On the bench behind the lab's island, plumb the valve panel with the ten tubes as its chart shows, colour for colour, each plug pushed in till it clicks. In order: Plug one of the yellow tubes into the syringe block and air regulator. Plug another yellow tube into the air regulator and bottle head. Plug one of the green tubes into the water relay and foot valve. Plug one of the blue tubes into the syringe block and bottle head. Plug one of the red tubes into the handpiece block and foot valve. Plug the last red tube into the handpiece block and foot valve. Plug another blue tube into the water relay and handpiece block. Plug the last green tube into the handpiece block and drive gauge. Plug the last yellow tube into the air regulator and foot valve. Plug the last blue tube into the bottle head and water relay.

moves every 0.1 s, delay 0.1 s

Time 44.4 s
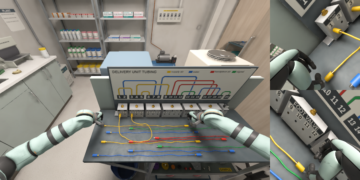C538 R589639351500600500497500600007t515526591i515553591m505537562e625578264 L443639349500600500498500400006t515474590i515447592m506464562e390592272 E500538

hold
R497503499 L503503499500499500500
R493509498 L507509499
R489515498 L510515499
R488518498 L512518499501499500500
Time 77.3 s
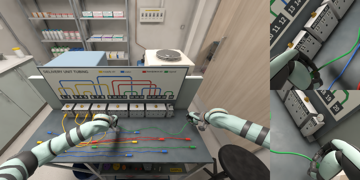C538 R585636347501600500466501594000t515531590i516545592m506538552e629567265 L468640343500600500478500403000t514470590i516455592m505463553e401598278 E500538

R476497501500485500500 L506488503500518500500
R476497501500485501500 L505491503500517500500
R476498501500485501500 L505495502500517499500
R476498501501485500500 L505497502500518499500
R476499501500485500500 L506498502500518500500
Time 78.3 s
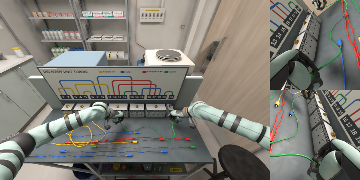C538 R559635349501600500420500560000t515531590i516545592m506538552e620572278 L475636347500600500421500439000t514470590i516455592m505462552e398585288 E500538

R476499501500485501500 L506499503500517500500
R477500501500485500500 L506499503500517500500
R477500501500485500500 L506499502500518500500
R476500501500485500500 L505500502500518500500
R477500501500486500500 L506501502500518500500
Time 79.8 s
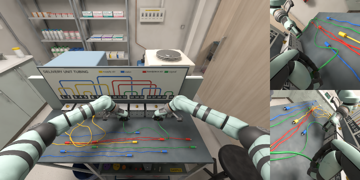C538 R536637351500600501401500513000t515531590i516545592m506538552e603579294 L481641352500600500400500493000t514470590i516455592m505462552e412584298 E500538

L500500504
L500499504
L500498503
L500498502
L500498502
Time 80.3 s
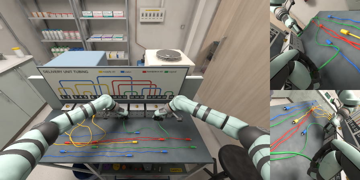C538 R536637351500600500401500513000t515531590i516545592m506538552e603579293 L481642355500600500400500493000t514470590i516455592m505462552e414584299 E500538

L499498502
L499499503
L500499504
L501499506
L500499508
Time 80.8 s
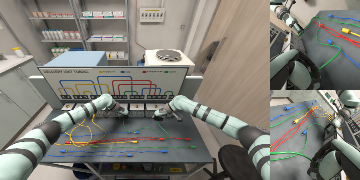C538 R536637351500600501401500513000t515531590i516545592m506538552e603579294 L481642357500600500400500494000t515470590i516456592m505462552e416584300 E500538

L499499510
L498499513
L498499513
hold
L497498509
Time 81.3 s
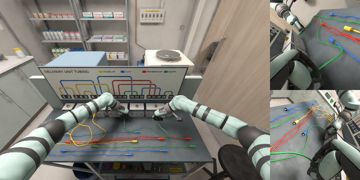C538 R536637352499600501401499513000t515531590i516545592m506538552e603579296 L481642360500600500400500494000t516470590i516456591m505462552e419584303 E500538

hold
L496498507
L497498502
L497499500
hold
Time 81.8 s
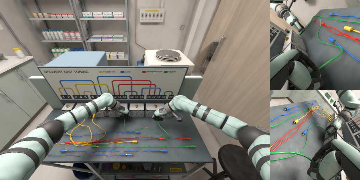C538 R536637351499600501401499513000t515531590i516545592m506538552e603579295 L481642359500600500400500494000t516470590i516455592m505462552e418584302 E500538

hold
hold
hold
L498498499t500495498
L498498497t500497498i501503498m500500502
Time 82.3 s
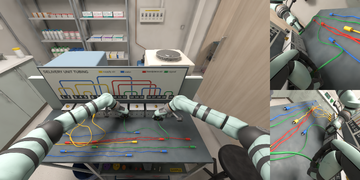C538 R536637351499600501401499513000t515531590i516545592m506538552e603579294 L481642358500600500400500493000t515470590i516455592m505462552e417584301 E500538

L498499497t500501499i500497499m500500505
R498498499 L498498497t500504500i499493499m500502507
R491497498500499499500 L497490495t500505501i499493500m500501507
R482495498 L493483494i499494500m500500506
R470495498500498500500 L478484493500499500500t500502501i500497501m500500502
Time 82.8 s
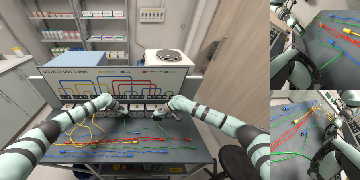C538 R534637350500600500401500512000t515531590i516545592m506538552e602579294 L480640356500600500400500493004t515473590i515448591m505464560e415584300 E500538

R460495498500497500500 L463488491500497500500i500499500m500500502
R454496499500497500500 L454493490500496500500
R452498499500497500500 L452497490499497500500i500501500e468493482
R454502499501496500500 L453500491499497500500e472493482
R460505501501497500500 L456502491500497500500
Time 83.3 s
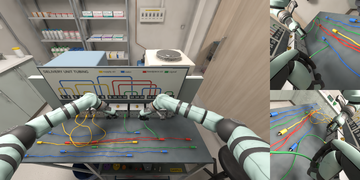C538 R511636350501600500400501506000t515531590i516545592m506538552e589580302 L459636352500600500401500488006t515474591i515447592m505464562e399580292 E500538

R475509504 L467502492500498500500
R490512505500499501500 L479502495
R498507503 L490501497
hold
hold
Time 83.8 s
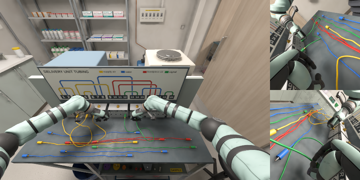C538 R501641352500600500400500503000t515531590i516545592m506538552e577583305 L445638349500600500401500485006t515474591i515447592m505464562e390579285 E500538

hold
hold
hold
L502498499
hold
L502498499
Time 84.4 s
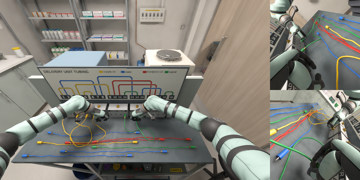C538 R501641352500600500400500504000t515531590i516545592m506538552e577583305 L446637349500600500401500485006t515474591i515447592m505464562e390579285 E500538

hold
hold
hold
R501500499
R501501499
R501500500
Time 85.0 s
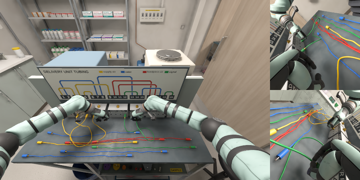C538 R501641352500600500400500504000t515531590i516545592m506538552e577583305 L446637349500600500401500485006t515474591i515447592m505464562e390579285 E500538

R501499502
R501499502
R501499502
R501498502
R501498502
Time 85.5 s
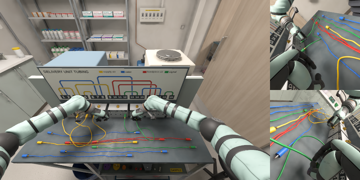C538 R501642354500600500400500504000t515531590i516545592m506538552e575583305 L446637349500600500401500485006t515474591i515447592m505464562e390579285 E500538

R501498503
R500498503
R500498505
R502498507
R502498509
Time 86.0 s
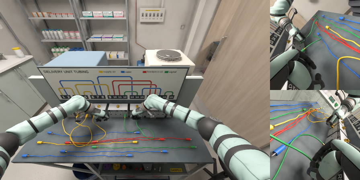C538 R501642356500600500400500503000t516531590i516545592m506538552e573583306 L446637349500600500401500485006t515474591i515447592m505464562e390579285 E500538

R502499511
R503500511
R504500512
R505499512
hold
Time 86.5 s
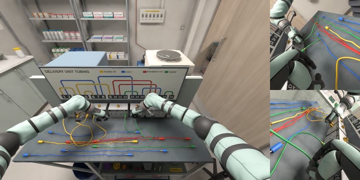C538 R501642360500600500400500503000t518531591i516545592m506538552e570583309 L446637350500600500401500485006t515474591i515447592m505464562e391579287 E500538

hold
hold
R505499507
R505498503
R504499503500501500500
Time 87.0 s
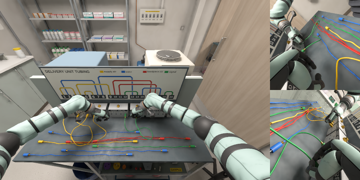C538 R501642360500600501400500503000t518532591i516545592m506538552e571583309 L446637350500600500401500485006t515474591i515447592m505464562e391579287 E500538

hold
hold
hold
hold
Rt497506496i501493496
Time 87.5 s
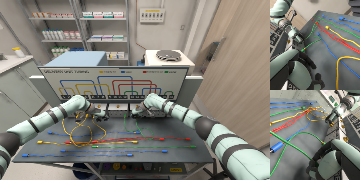C538 R501642359500600501400500503000t518531591i516545592m506538552e572583307 L446637350500600500401500485006t515474591i515447592m505464562e391579286 E500538

R504499505t498509495i502491495
R505500507
R506500508
R506498509
R505497510
R503497513
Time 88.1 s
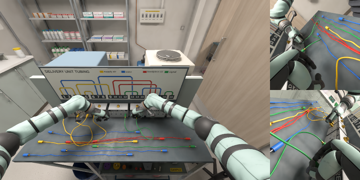C538 R502642359500600501400500503000t518532591i516545592m506538552e571583308 L446637350500600500401500485006t515474591i515447592m505464562e391579287 E500538

R502498514
R503500514
R504501514
R505500514
R506499514
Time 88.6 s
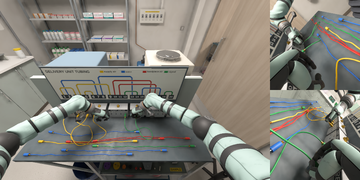C538 R501643361500600501400500503000t519532591i516545592m506538552e569583309 L446637351500600500401500485006t515474591i515447592m505464562e391579288 E500538

hold
R506499513
R506498508
R505498503
R504498503
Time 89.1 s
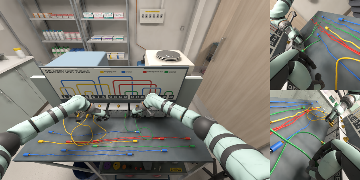C538 R501642360500600501400500503000t518532591i516545592m506538552e570583309 L446637351500600500401500485006t515474591i515447592m505464562e391579288 E500538

hold
hold
hold
R503498501i502490494
R503498499t498506496i501494496m500500502
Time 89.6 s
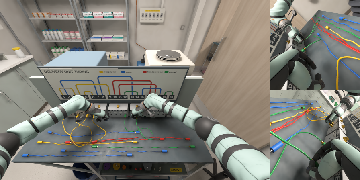C538 R501642359500600501400500503000t518532591i516545592m506538552e571583307 L446637350500600500401500485006t515474591i515447592m505464562e391579286 E500538

R503498497t497500498i500501498m500499505
R502498495t497496500i499506500m499499509
Rt497495500i499507500
Rt498495501
Rm500500502
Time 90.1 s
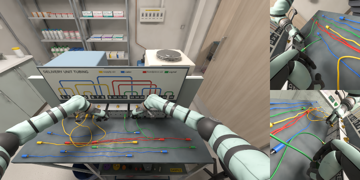C538 R501642356500600501400500504002t515529590i515550592m505536560e573584305 L446637349500600500401500485006t515474591i515447592m505464562e390579285 E500538

Rt500499500
hold
R501498499t501501500i500499500
Rt500503500i500497500
Rt500505500i500495500
Ri501495500
Ri501495500
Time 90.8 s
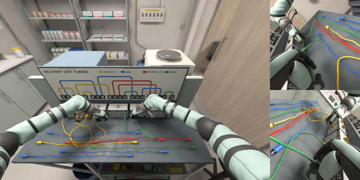C538 R502642356500600500400500504002t514528590i515550592m505536562e574583305 L446637349500600500401500485006t515474591i515447592m505464562e390579285 E500538

Rt500497500i501495500
Ri500495499
Rt500501499i500498498
Rt501505498i501498497m500500498
Rm500500497
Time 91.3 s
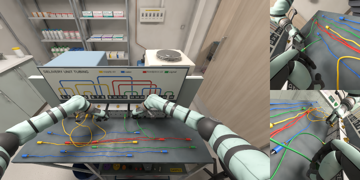C538 R502642356500600500400500504000t514528590i516544592m505536562e574583305 L446637349500600500401500485006t515474591i515447592m505464562e390579285 E500538

Ri500497499
Rt500504499m500500497
R501499504i500496499m500500497
R501499510t501505498i501496498
R501499513t500506498i501495498m500500497
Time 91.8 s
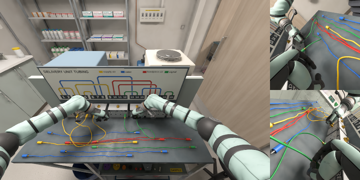C538 R502642357500600500400500504000t516530590i516545591m505536558e573583306 L446637349500600500401500485006t515474591i515447592m505464562e390579285 E500538

R503499515t499507497i501494496
R504499515t498507497i501493496m500500498
Rt498508496i501492495m500501498
Rt498509495i502491495
R505499512
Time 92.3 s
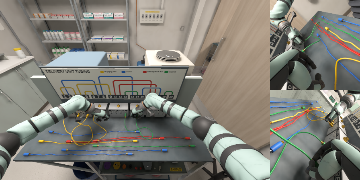C538 R501642361500600501400500503000t519531590i517545592m505537554e569583309 L446637351500600500401500485006t515474591i515447592m505464562e391579288 E500538

R505498508t497509495m500501499e502494503
R505497504
R505498503499501500500
hold
hold
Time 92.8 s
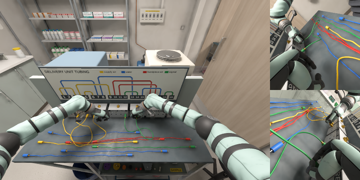C538 R501643358500600501400500503000t518531590i516545592m505538553e572583307 L446638350500600500401500485006t515474591i515447592m505464562e391579286 E500538

hold
hold
hold
hold
R503498505
R503499506
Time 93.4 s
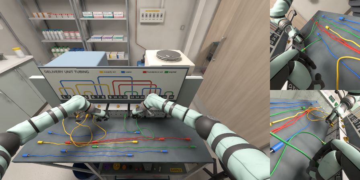C538 R501642358500600500400500503000t518531590i516545592m505538553e572583308 L446637350500600500401500485006t515474591i515447592m505464562e391579286 E500538

R504500507
R505500508
R505498509
R504496511
R503497515
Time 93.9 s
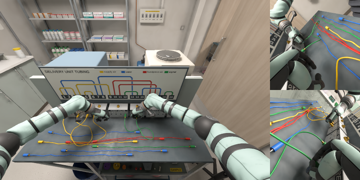C538 R502643359500600500400500503000t518531590i516545592m505538553e571583308 L446637350500600500401500485006t515474591i515447592m505464562e391579287 E500538

R503498518
R503499518
R504501518
R506500517
R507499517
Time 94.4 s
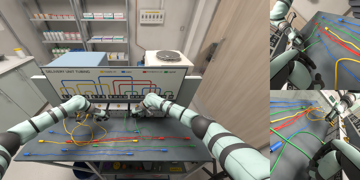C538 R500643362500600501400500503000t519531590i516544591m505538553e568583311 L446637351500600501401500485006t515474591i515447592m505464562e391579289 E500538

hold
R507498516
R506498510
R506497503
R504498502
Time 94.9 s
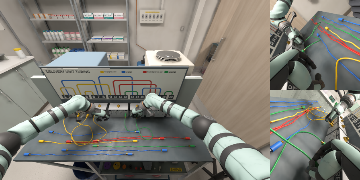C538 R501643361500600501400500503000t519531590i516544592m505538553e570583310 L446637351500600500401500485006t515474591i515447592m505464562e392579289 E500538

hold
hold
hold
hold
hold
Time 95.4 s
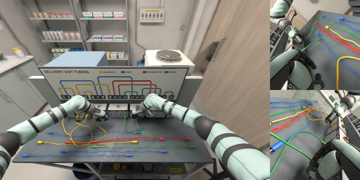C538 R501643359500600501400500504000t518531590i516544592m505538553e571583308 L446638350500600500401500485006t515474591i515447592m505464562e391579286 E500538

R503498500i501492495
R503498498t498504497i501498497m500499504
R501498496t497498499i499504499m500498506
R500498494t497496500i496508500m500497508
Rt497496501i497508501m500499506
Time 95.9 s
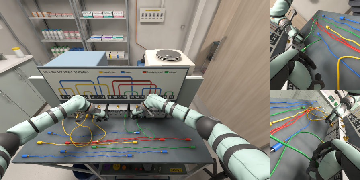C538 R502642357500600500400500504000t517531590i518545591m505537556e573583306 L446638349500600500401500485006t515474591i515447592m505464562e390579285 E500538

R500498497t499496501i498505501
Rt500498500m500501502
hold
hold
Rt500501500
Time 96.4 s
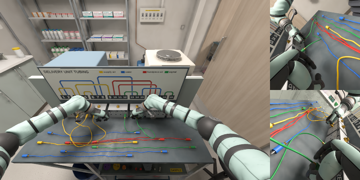C538 R502642356500600500400500504005t515526590i515552592m505536562e573583306 L446638349500600500401500485006t515474591i515447592m505464562e390579285 E500538

Rt500503500i500497500
Rt500505500i501495500
Ri501495500
Rt500498500i501495500
Ri500495500
Ri500495499
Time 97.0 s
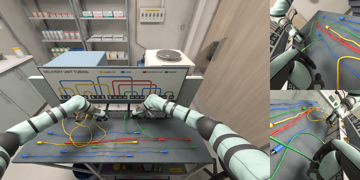C538 R502642356500600500400500504000t515529590i516547592m505536562e573583306 L446638349500600500401500485006t515474591i515447592m505464562e390579285 E500538

Rt500499500i501495499
Ri501495499
Rt500502500i500499500
Rt501507498i501496497m500500498
Rt501510497i501494496m500500497
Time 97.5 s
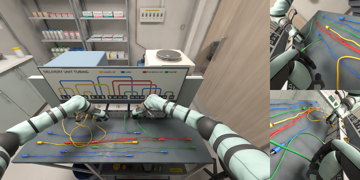C538 R501642356500600500400500504000t515527590i516542592m505536562e573583306 L446638349500600500401500485006t515474591i515447592m505464562e390579285 E500538

R501499504
R501500510m500500497
R502499515t500508496i501493495m500500497
R502499517t499509496i501492495
R503500516i501491494m500500497
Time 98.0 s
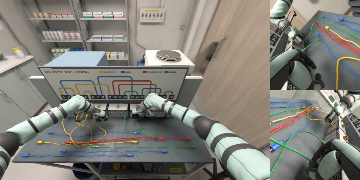C538 R501643360500600500400500504000t518529591i517543592m505536558e570583308 L446637350500600500401500485006t515474591i515447592m505464562e390579286 E500538

R504499516t498511495
Rm500500497
R504499514
R503499507
R503498501
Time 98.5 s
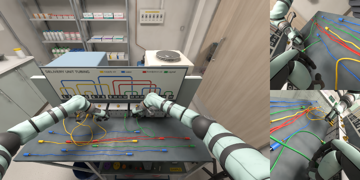C538 R501643362500600501400500503000t518529590i517542592m505536554e568583310 L446637351500600500401500485006t515474591i515447592m505464562e391579289 E500538

R502499500m500501499
hold
hold
hold
hold
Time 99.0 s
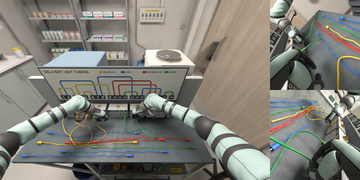C538 R501643359500600501400500504000t517530590i517543592m505537553e571583307 L446638350500600500401500485006t515474591i515447592m505464562e391579286 E500538

R501498502
R502498505
R502499512
R503500519
R503500519
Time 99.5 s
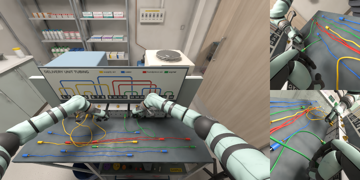C538 R501643360500600500400500503000t518530590i517542592m505537553e570583308 L446637350500600500401500485006t515474591i515447592m505464562e390579287 E500538

R503500519
hold
R503499517 L501503508
R501503507499500500500 B500500500
L500502505
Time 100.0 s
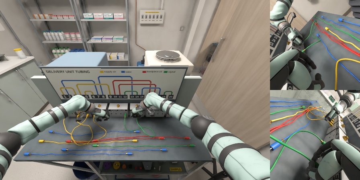C538 R501643363500600501400500503000t518530590i517542592m505537553e567583311 L446637352500600500401500485006t515474591i515447592m505464562e391579290 E500538

hold
hold
hold
R501502505t498509497i501492495
R501502504t497504499i500499498m500499504
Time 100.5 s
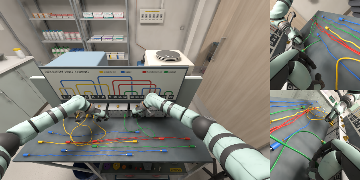C538 R501643361500600500400500503000t518529590i517542591m505537553e568583309 L446637350500600500401500485006t515474591i515447592m505464562e390579287 E500538

R501502503t497499500i499508500m500498507
R502501503t497497501i499511501m500500506
R502492501500501500500t496497501i498511501m500500505 L498498500500497500500
R505483499500503500500t496497501i498511502m500501504 L496497498500494500500
R514485495500509500500i499504501 L493497495500490500500
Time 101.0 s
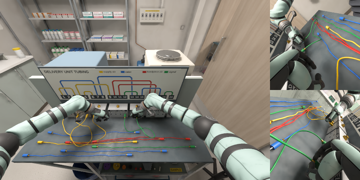C538 R502642360500600500400500504004t517527590i516550591m505536560e570583307 L445637350500600500401500483006t515474591i515447592m505464562e390579285 E500538

R522490490500515500500i499500500 L491496493500486500500
R527493488500517501500t501500500i500498500 L490495492500484500500
R529494489500518501500 L490495492501483500500
R528496490499518500500 L490496493501483500500
R528497491499518500500i500499500 L489498494500483500500
